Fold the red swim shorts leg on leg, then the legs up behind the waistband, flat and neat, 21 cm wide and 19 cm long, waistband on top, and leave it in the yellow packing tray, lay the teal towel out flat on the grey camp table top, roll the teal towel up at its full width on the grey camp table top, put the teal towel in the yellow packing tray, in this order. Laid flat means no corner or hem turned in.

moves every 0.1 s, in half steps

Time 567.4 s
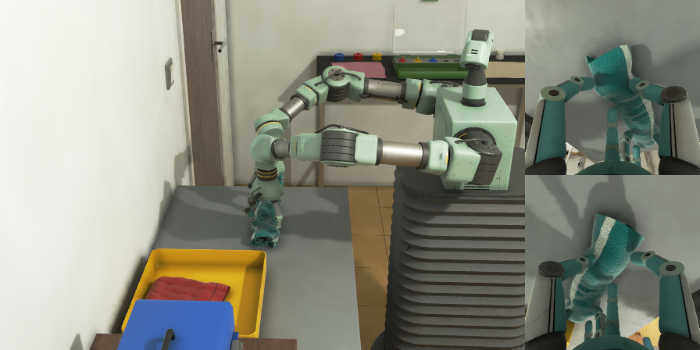C526 R499755724500600500599500489058t500464647i533519647m467519647e553676765 L498755687500600500400500498058t500536646i533481647m468481647e545674639

hold
hold
hold
Lt500515500i489506500m511507500
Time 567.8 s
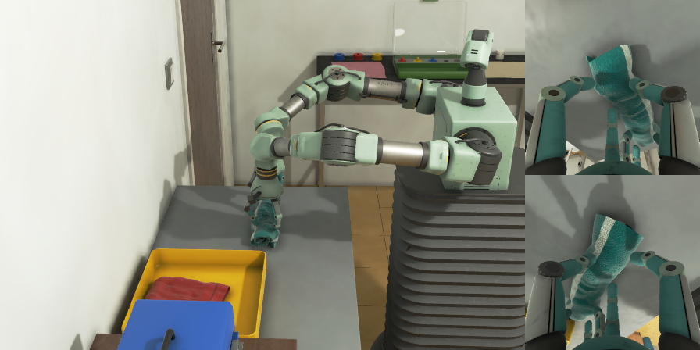C526 R499755724500600500599500489058t500464647i533519647m467519647e554675765 L498755687500600500400500498058t500536646i533481647m468481647e545673639

Lt500527500i491505502m509506501
Lt500517502i491505502m510506501
Lt500509501i489506499m511506499
Lt500505502m509505499
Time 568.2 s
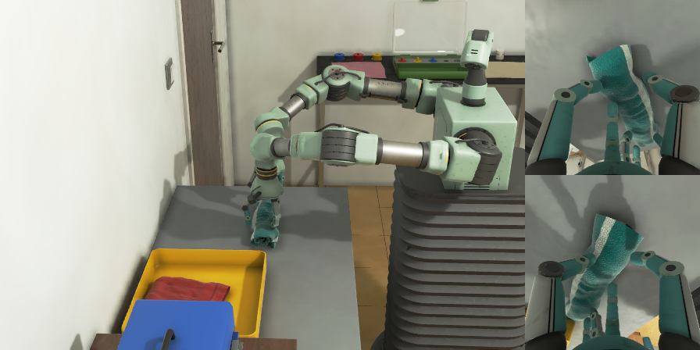C526 R499755724500600500599500489058t500464647i533519647m467519647e554675765 L498755687500600500400500498052t500557648i520488648m480489648e545674639

Lt500507501i493504498
Lt500507501
Lt500508500
Lt500508500
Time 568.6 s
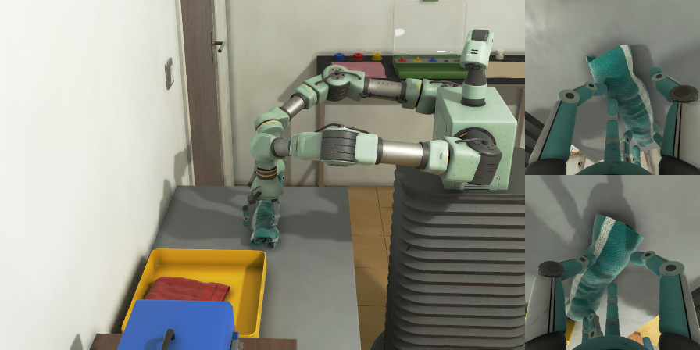C526 R499755724500600500599500489058t500464647i533519647m467519647e554675765 L498755687500600500400500498052t500567649i516491646m485491647e545674639

Lt500508500
Lt500508499
Lt500508499
Lt500509498
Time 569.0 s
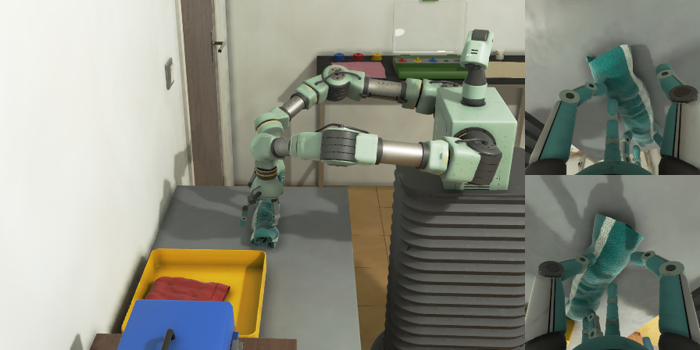C526 R499755724500600500599500489058t500464647i533519647m467519647e554675765 L498755687500600500400500498059t500577648i516491646m485491647e545674639

Rt500489500i492496500m508495500 Lt500508498
Rt500473500i490495501m509495501 Lt500507498
Rt500482501i490495501m509495501
Rt500489501i490494500m510494500
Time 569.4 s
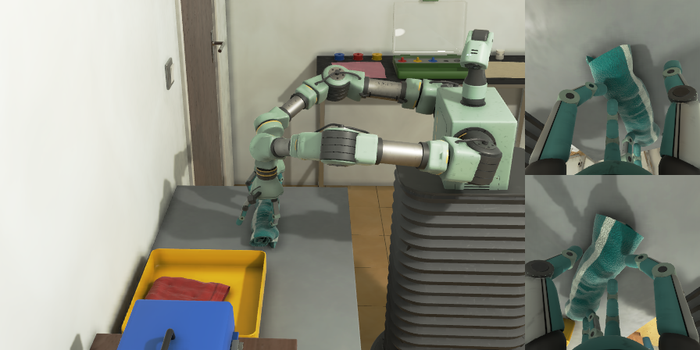C526 R499755724500600500599500489059t500443647i524514648m476514648e554675765 L498755687500600500400500498065t500585646i516491646m485491647e545674639

Rt500495502i490494499m510494499
Rt500494502
Rt500493501
Rt500492500
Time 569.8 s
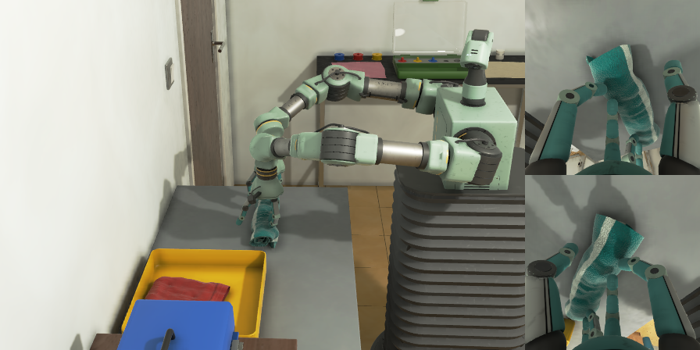C526 R499755724500600500599500489050t500437649i516509647m484509647e554675765 L498755687500600500400500498065t500586646i516491646m485491647e545674639

Rt500491500
Rt500492500
Rt500492499
Rt500491498
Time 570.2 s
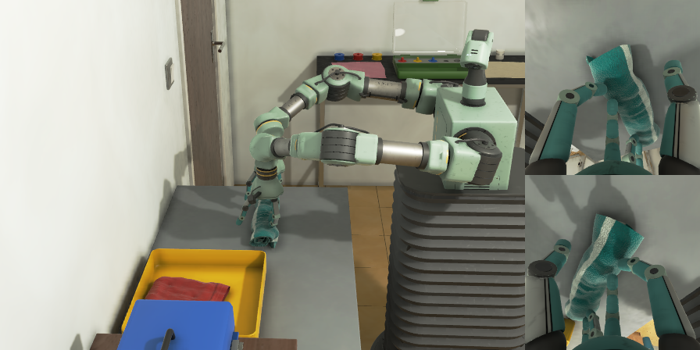C526 R499755724500600500599500489057t500426649i515509647m485509647e554675765 L498755687500600500400500498065t500586646i516491646m485491647e545674639

Rt500491498
Rt500492498
R504498501t500494498 L504496501
R510496499 L510496499
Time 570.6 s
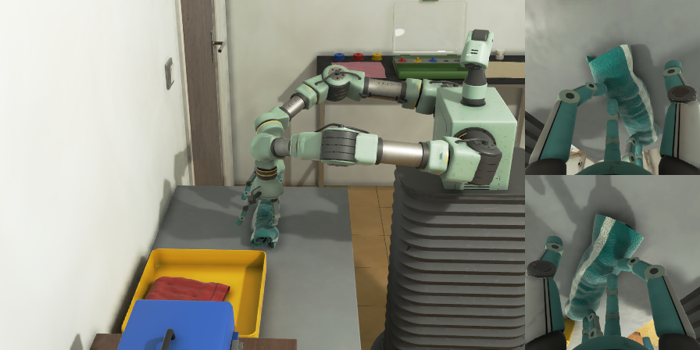C526 R499755724500600500599500489063t500417647i515509647m485509647e554675765 L498755687500600500400500498065t500586646i516491646m485491647e545674639

R516496500500498500500t500498499 L516496500500502500500
R525494500 L526496497500504500500
R531496498500496500500 L532496497500504500500
R531496498500496500500 L532496497500506500500
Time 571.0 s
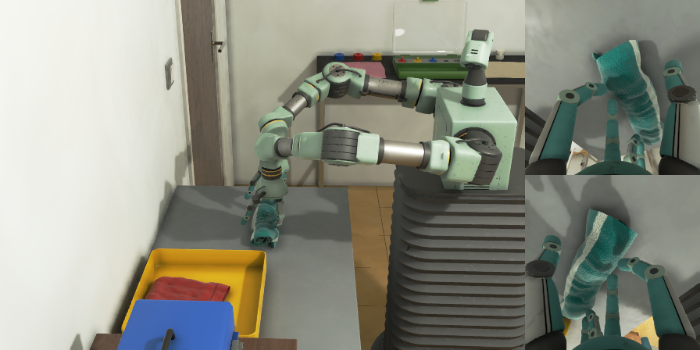C526 R503754723500600500600500491064t500415646i515509647m485509647e554674767 L502755687500600500400500500065t500586646i516491646m485491647e546672636

R526500497500494500500 L529498498
R520512499 L523510500500504500500
R515526500 L516524500
R511536501 L510536499
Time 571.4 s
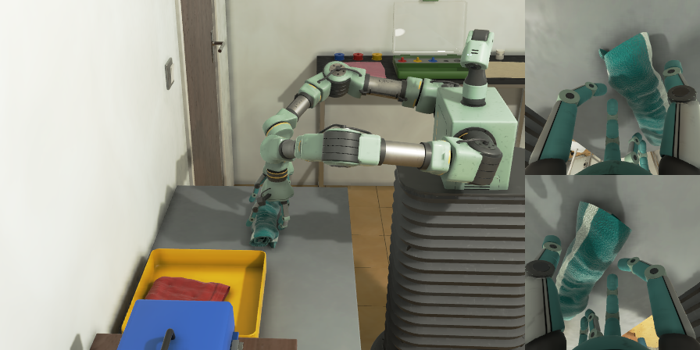C526 R506757723500600500600500493064t500415646i515509647m485509647e554674769 L505757687500600500400500502065t500586646i516491646m485491647e546672634

R506538500 L506538498
R504534499 L504536499
R504530499 L504530501
R504522501 L502522501
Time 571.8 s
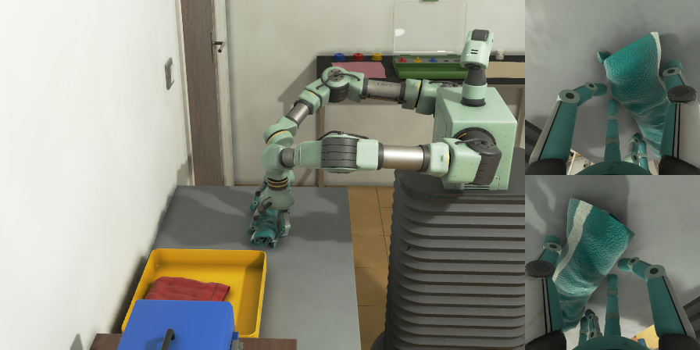C526 R506764723500600500600500493064t500415646i515509647m485509647e554678769 L505764686500600500400500502065t500586646i516491646m485491647e545676634

R502516501 L502516501
R502508501
hold
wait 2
Rt500509501
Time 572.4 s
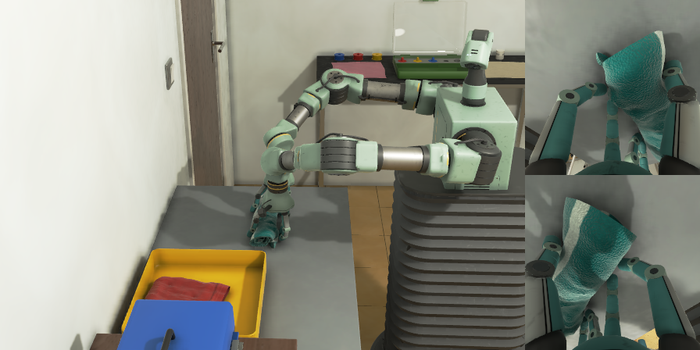C526 R506766723500600500600500493064t500415646i515509647m485509647e553679769 L505766686500600500400500502065t500586646i516491646m485491647e545678635

Rt500525507
Rt500532507
Rt500532504
Rt500530500
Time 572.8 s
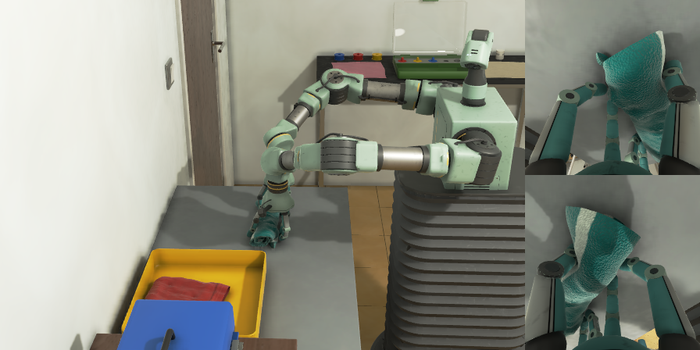C526 R506766723500600500600500493044t500446653i515509647m485509647e553679769 L505765687500600500400500502065t500586646i516491646m485491647e545678635

Rt500524498
Rt500520496
Rt500515495
hold
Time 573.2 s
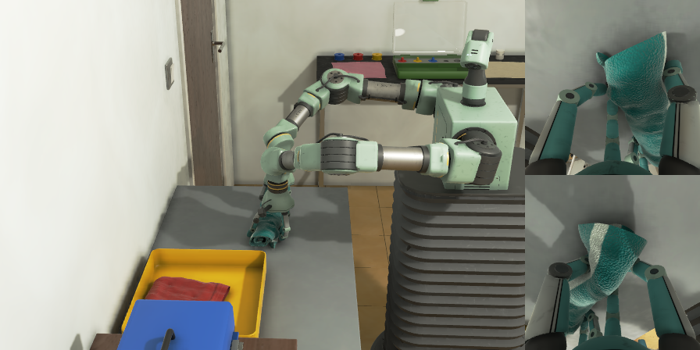C526 R506765723500600500600500493028t500469650i515510647m485510647e553679769 L505765686500600500400500502065t500586646i516491646m485491647e545678635

hold
hold
Lt500495500
Lt500490503
Lt500468508
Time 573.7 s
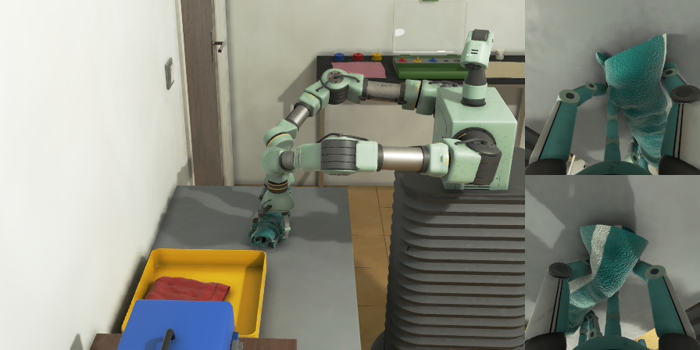C526 R506766723500600500600500493027t500471648i515510647m485510647e553679769 L505765686500600500400500502060t500579648i516491646m485491647e545678635

Lt500468506
Lt500467503
Lt500476499
Lt500480497
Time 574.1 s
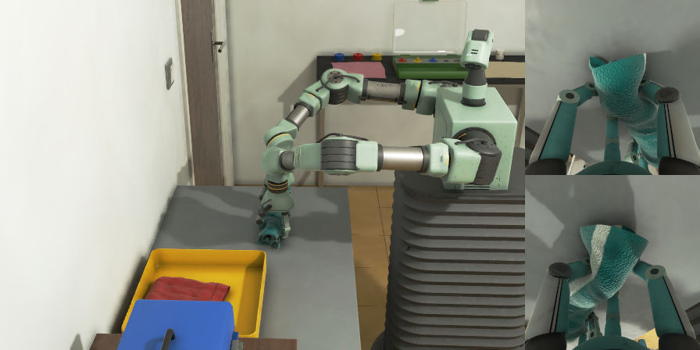C526 R506766723500600500600500493027t500471648i515510647m485510647e553679769 L505765686500600500400500502037t500544653i516491646m485491647e545678635

Lt500484496
Lt500486495
hold
Lt500493497
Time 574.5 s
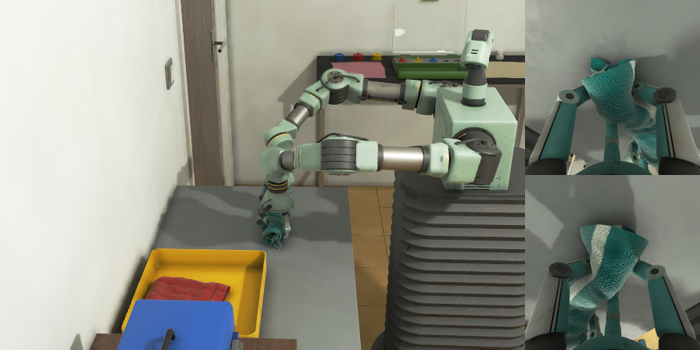C526 R506766723500600500600500493027t500471648i515510647m485510647e553679769 L505765686500600500400500502028t500529649i515490647m485489647e545678635

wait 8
Rt500511498
hold
hold
hold
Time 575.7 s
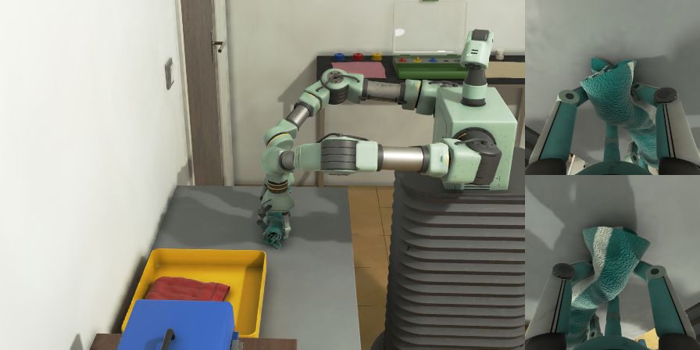C526 R506765723500600500600500493024t500476648i515511647m486511647e553679769 L505765686500600500400500502027t500529648i515490647m485489647e545678635

hold
hold
hold
hold
hold
Lt500489499
hold
hold
Lt500492498
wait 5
R502496501 L502496499
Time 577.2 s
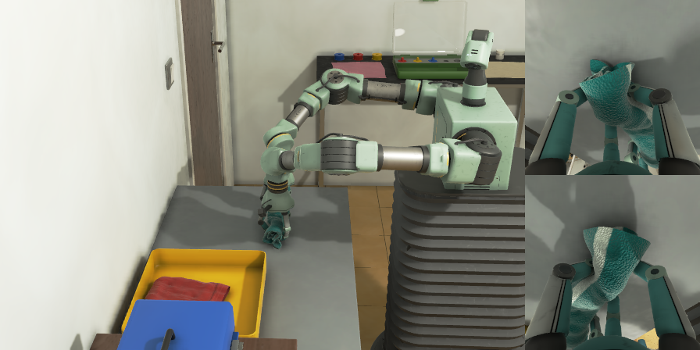C526 R506765723500600500600500493024t500476648i515511647m486511647e553679769 L505765686500600500400500502026t500524649i515489647m485487647e545678635

R502492501 L502492499
R502486501 L502486499
R504480499 L500480500498502501500
R502476499 L500476500
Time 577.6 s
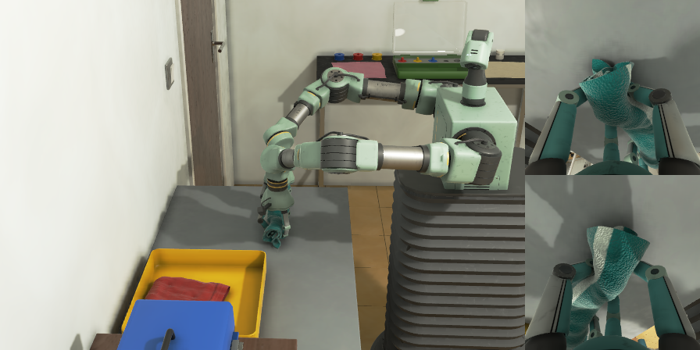C526 R506764723500600500600500493024t500477648i515511647m486511647e554678769 L505764686500600500400500503026t500524649i515489647m485487647e545677635

R502474501 L500474500
R502474501 L500474500500502500500
R502472501 L500474500
R502472499 L500474500500502500500
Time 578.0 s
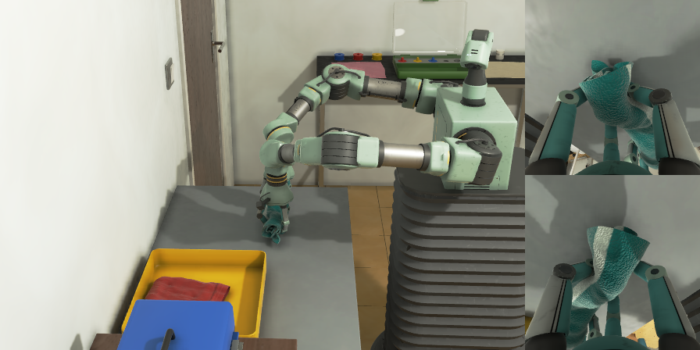C526 R506759723500600500600500493024t500477648i515511647m486511647e554676769 L504759686500600500400500504025t500524649i515489647m485487647e546674635

R502472501 L500474500500502500500
R502474501 L500474500
R502476501 L500476500500502500500
R502482501 L500480500
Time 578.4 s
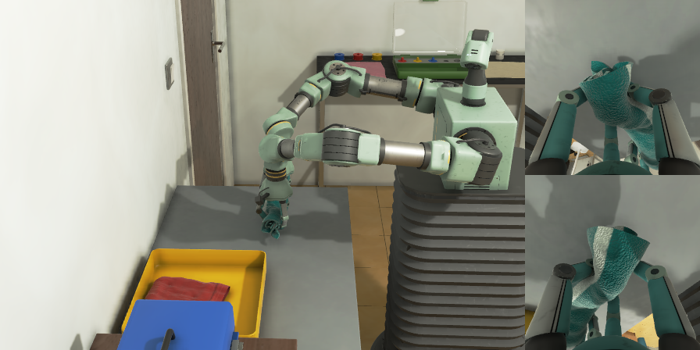C526 R506755723500600500600500493024t500477648i515511647m486511647e555673770 L504755686500600500400500505025t500524649i515489647m485487647e546672635

R502486501 L500486500
L502492499
R502494499
hold
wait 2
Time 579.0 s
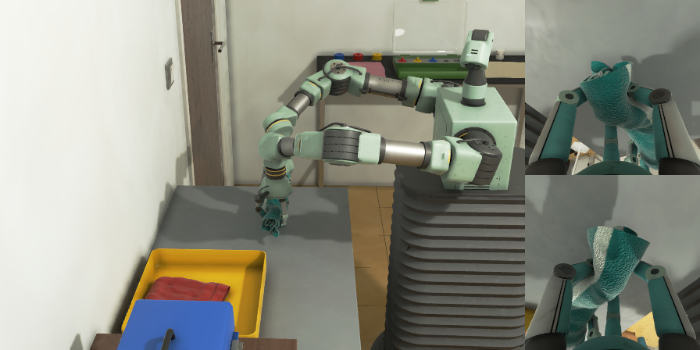C526 R506754723500600500600500493024t500477648i515511647m486511647e555672770 L504755686500600500400500505025t500524649i515489647m485487647e546671635

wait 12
R502492501 L502492499
R502486501499500498500 L502484499499502498500
R502476501 L500474500
R502468499499500496500 L500468500499502496500
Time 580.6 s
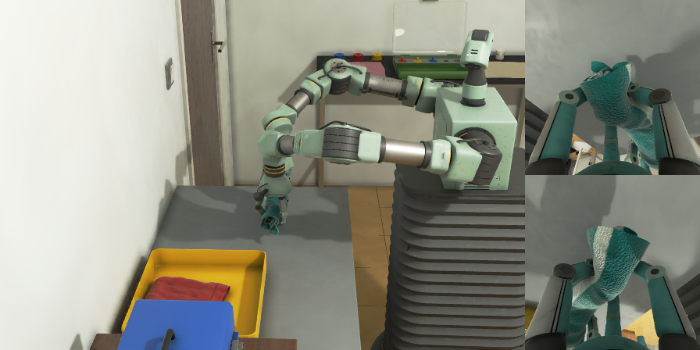C526 R506752723501600500600499493024t500477648i515511647m486511647e555671770 L504752686501600500400501506025t500524649i515489647m485487647e547670635

R500462500498502494500 L498462501498502494500
R500460500500502494500 L498460501500502494500
R501460502500500494500 L498460501500502494500
R500462500500500494500 L501462502500502494500
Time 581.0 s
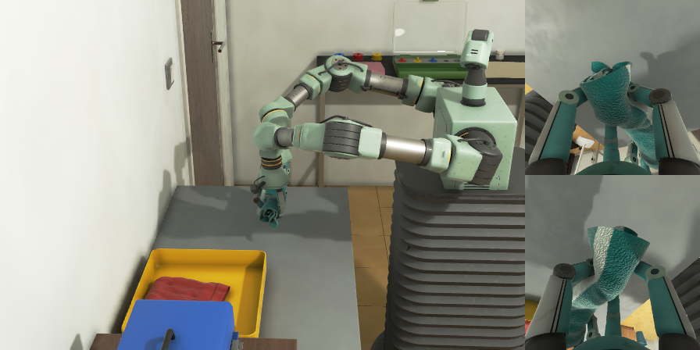C526 R506746723505600500600495492024t500477648i515511647m486511647e555668768 L503746686505600500400505507025t500524649i515489647m485487647e547667636

R502468499 L500468500
R502478501499500496500 L500476500
R502486501
hold
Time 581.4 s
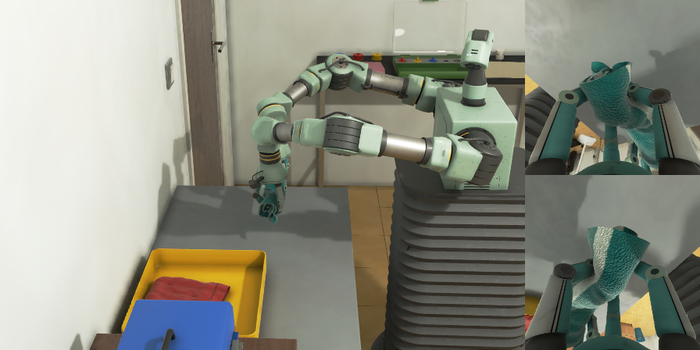C526 R505742723507600499599493492024t500477648i515511647m485511647e556667767 L503742686506600499401506508025t500524649i515489647m485487647e547665638

hold
hold
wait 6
B500502500
B502509500
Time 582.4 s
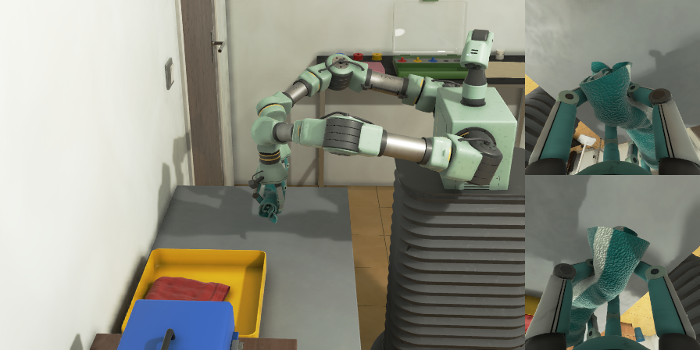C526 R505742723507600499599493492024t500477648i515511647m485511647e556667766 L503742686506600499401506508025t500524649i515489647m485487647e547665637

B503518500
B505529499
B507538499
B509546500
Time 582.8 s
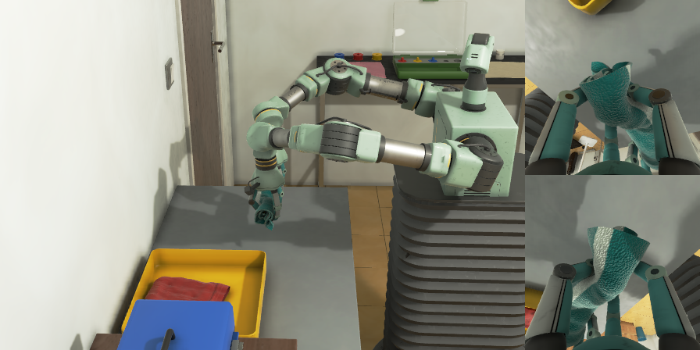C526 R502742711507600499599493492024t500477648i515511647m485511647e553667756 L499742674506600499401506508025t500524649i515489647m485487647e544666627

B510553500
B510559499
B511564499
B512567499
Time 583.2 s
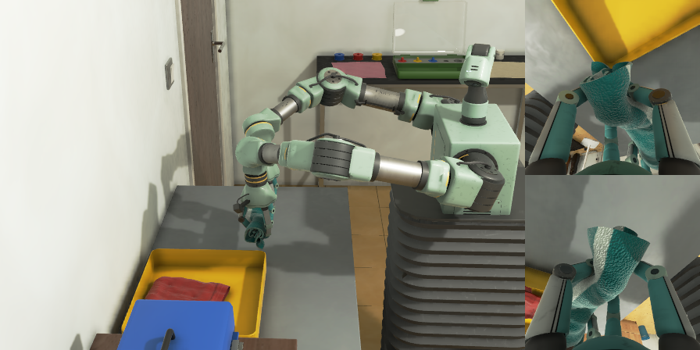C526 R496742686507600499599493492024t500477648i515511647m485511647e547667732 L493742649506600499401506508025t500524649i515489647m485487647e538666603

B513569499
B512569499
B512568500
L504496501 B512565500
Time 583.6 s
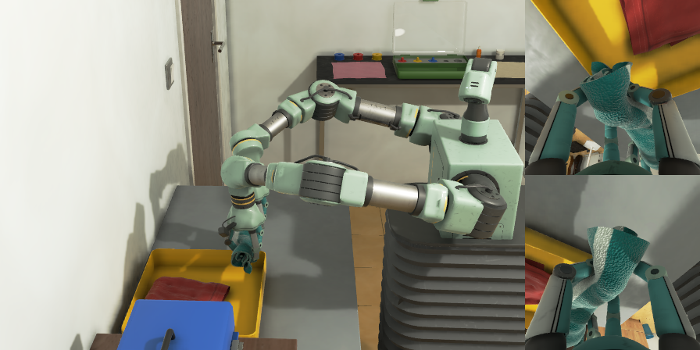C526 R488742657507600499599493492024t500477648i515511647m485511647e540667704 L485742620506600499401506508025t500524649i515489647m485487647e531666575

B511561499
B510555499
B509549499
B507541500
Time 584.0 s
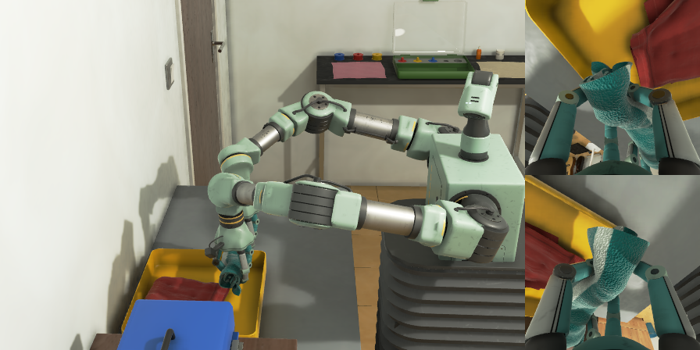C526 R482742635507600499599493492024t500477648i515511647m485511647e533667681 L479742599506600500401506509025t500524649i515489647m485487647e524665552

B505532500
B504522500
B503512500
R504498507
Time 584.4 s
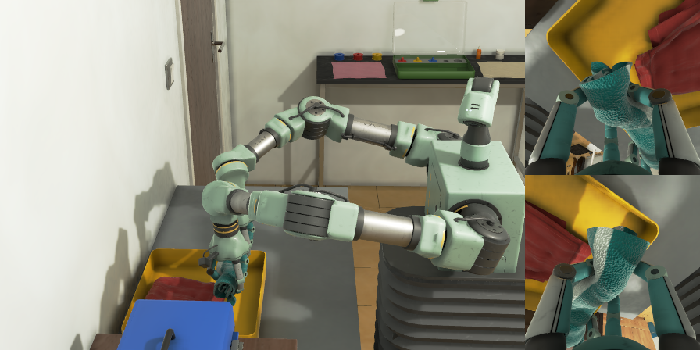C526 R480742627507600499599493492024t500477648i515511647m485511647e531667672 L477742590506600500401506508025t500524649i515489647m485487647e522665542

hold
hold
hold
hold
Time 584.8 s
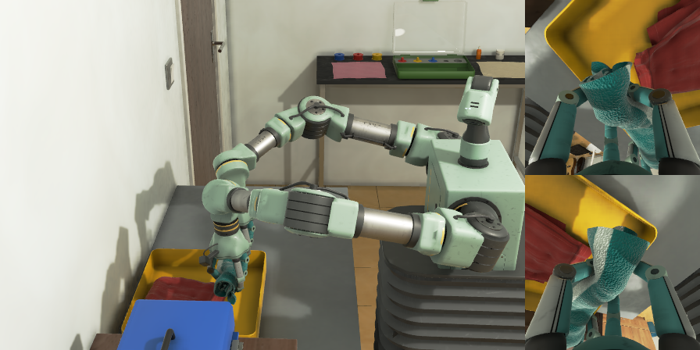C526 R480742628507600499599493492024t500477648i515511647m486511647e531667671 L477742591506600499401506509025t500524649i515489647m485487647e522665542

hold
hold
hold
hold
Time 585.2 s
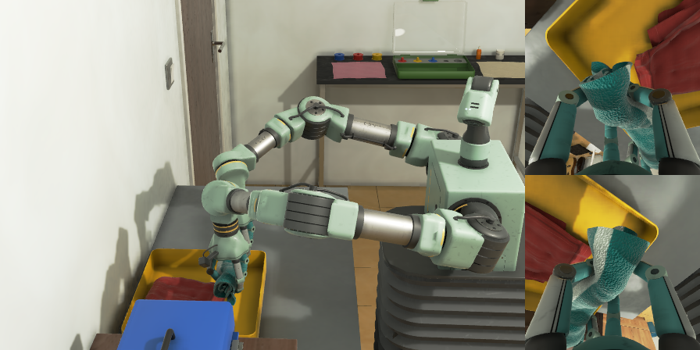C526 R480742628507600499599493492024t500477648i515511647m486511647e531667671 L477742591506600499401506508025t500524649i515489647m485487647e522665542

R504498501 L504498501
R502502501 L504502499
R502506499 L502506499
R502510501 L502510499
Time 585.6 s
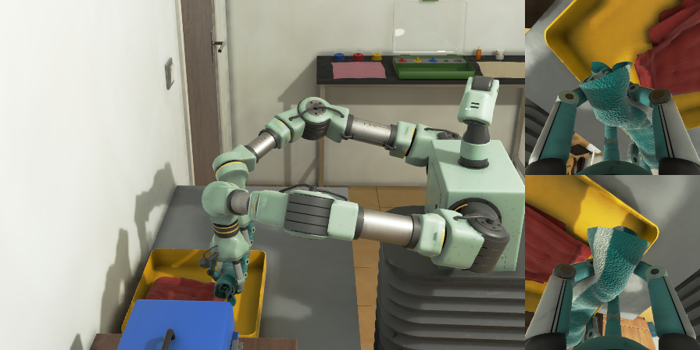C526 R480743628507600499599493492024t500477648i515511647m486511647e531667671 L477743591506600499401506508025t500524649i515489647m485487647e521666542

R502510499 L502510499
R502512501501500502500 L502510499
R502512501 L502510499
R504512501 L502512499
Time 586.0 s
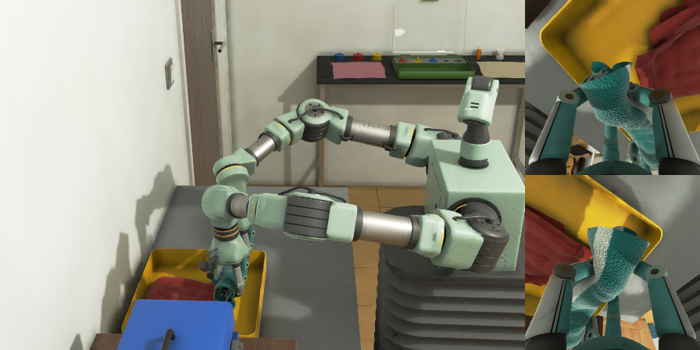C526 R480746628506600499599494492024t500477648i515511647m486511647e530669671 L477745591506600499401506509025t500524649i515489647m485487647e521667542

R502510501 L504512501501500502500
R502510501 L504512501
R502510501 L504512501
R504512499 L502512499
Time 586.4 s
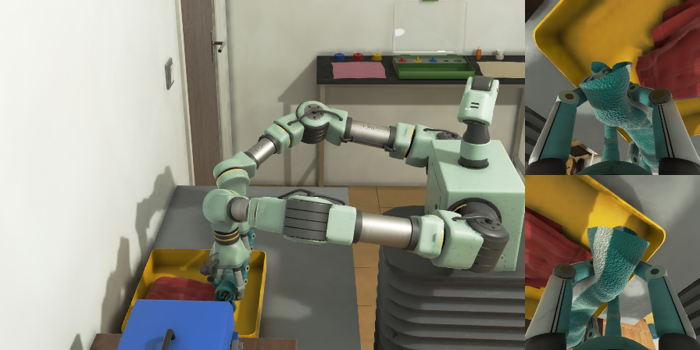C526 R480748628506600499599494492024t500477648i515511647m486511647e530670671 L477748591506600500401506508025t500524649i515489647m485487647e521669542

R504512499501500502500 L502512499
R502512501 L502510499
R502512501 L504510499
R502512501 L504512499
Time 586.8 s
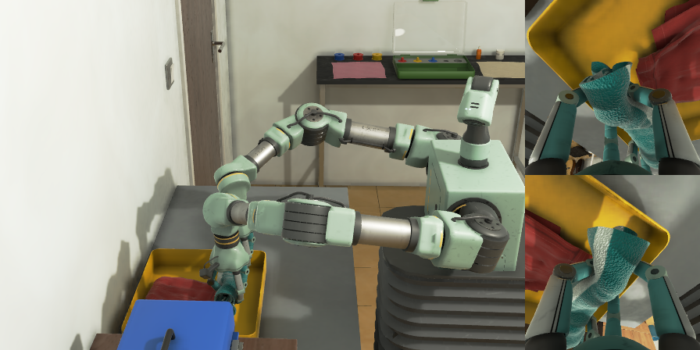C526 R480751628506600500599494492024t500477648i515511647m486511647e530671672 L477751591506600500401506509025t500524649i515489647m485487647e520670542

R504510501 L504512499
R504510499 L504512501
R504510501 L502510501
R504512501 L504512501
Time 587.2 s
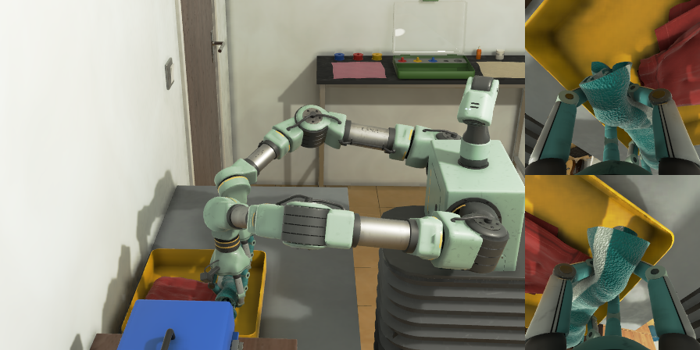C526 R480753628506600500599494492024t500477648i515511647m486511647e529673672 L477753591506600500401506509025t500524649i515489647m485487647e520672542

R504512501 L504512499
R504512501 L504512499
R504512501499500498500 L504510499499500498500
R506510500 L506510500
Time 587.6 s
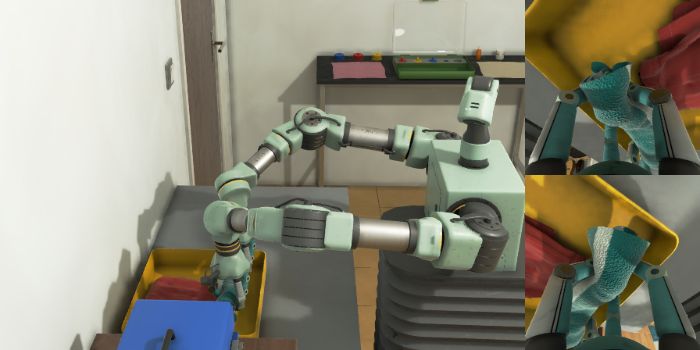C526 R480756628506600499599494492024t500477648i515511647m486511647e529675672 L477756591506600499401506509025t500524649i515489647m485487647e520673542

R506510500 L506510500
R506510500 L508510500
R508510500 L508510500
R508510500499500498500 L508510500499500498500
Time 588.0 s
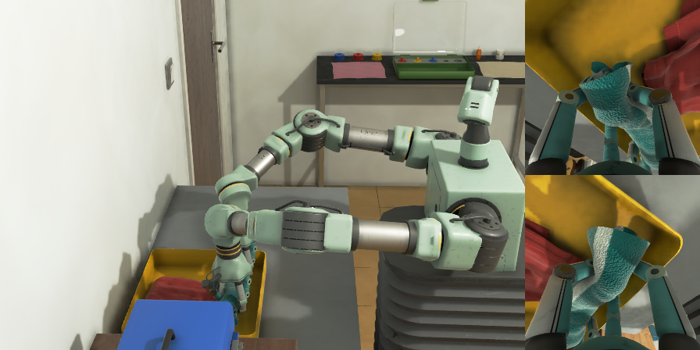C526 R481758628507600499599493492024t500477648i515511647m486511647e529676672 L478758591507600499401507509025t500524649i515489647m485487647e520675542

R508510500 L508510500
R508510500 L508510500
R510510499 L510510499499500498500
R511508501499500498500 L510510499
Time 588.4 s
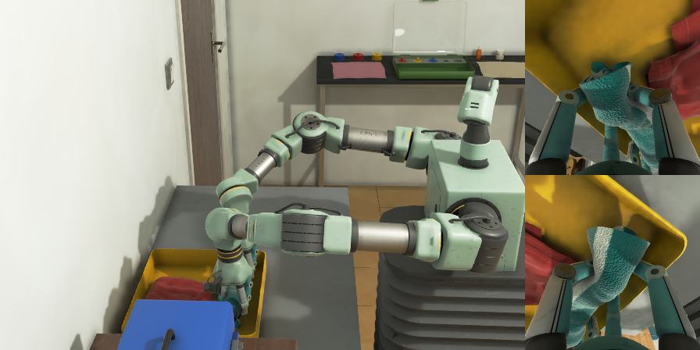C526 R482760628508600499599492492024t500477648i515511647m486511647e529677672 L479760591508600499401508509025t500524649i515489647m485487647e519676542

R511508501 L510510499
R508510500 L510510499499500498500
R508510500499500498500 L508510500
R508510500 L506508500
